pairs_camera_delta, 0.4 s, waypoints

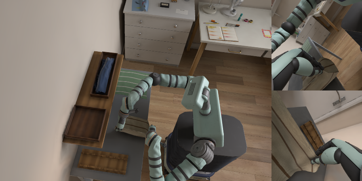R -111 243 1289, -33 47 82, -19 81 -55, 0, tips 12 38 105, 19 44 106, 2 40 106. L 93 272 1278, -15 48 86, -14 85 -50, 0, tips 11 -37 105, 19 -39 104, 2 -40 106. Base. Camera 2111, 4 -55 -83

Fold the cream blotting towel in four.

R: position x=+4 y=-26 z=+20 rotation rx=-7.7 ry=-1.0 rz=+0.4 thumb thumb_x=+3 thumb_y=+21 thumb_z=-8 index index_x=-3 index_y=-12 index_z=-5 middle middle_x=+2 middle_y=-7 middle_z=-4 | L: position x=+5 y=-25 z=+20 rotation rx=-5.7 ry=-0.5 rz=+0.0 thumb thumb_x=+4 thumb_y=-17 thumb_z=-8 index index_x=-3 index_y=+10 index_z=-5 middle middle_x=+1 middle_y=+7 middle_z=-5 | base forward=+0 left=+0 turn_left=+0.0
